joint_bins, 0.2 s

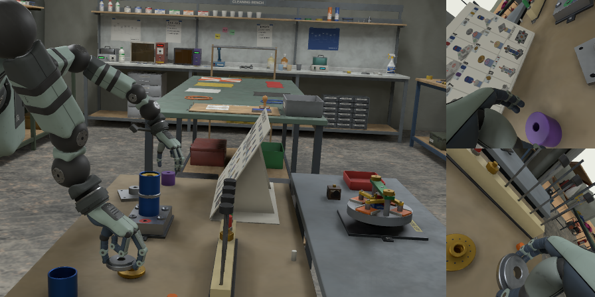R joints 150 53 -13 138 24 43 -18, 363 -373 67, 0 0 -100, 90 -45 0, 51, tips 12 8 104, 20 71 105, 5 72 105, -8 36 47. L joints 113 58 34 80 17 -29 -98, 539 373 65, 0 -1 -100, -70 71 0, 63, tips 13 -2 104, 20 -77 105, 6 -77 105, -9 -34 55. Torso joints 710. Base. Camera 334 -1346 502, 22 95 -21, 98 -21 4

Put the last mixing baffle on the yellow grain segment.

138 126 130 135 119 119 100 116 128 128 128 128 128 128 128 128 128 128 128 128 128 128 128 128 128 128 128 198 128 128 128 128 128 128 128 128 128 128 128 128 128 128 128 128
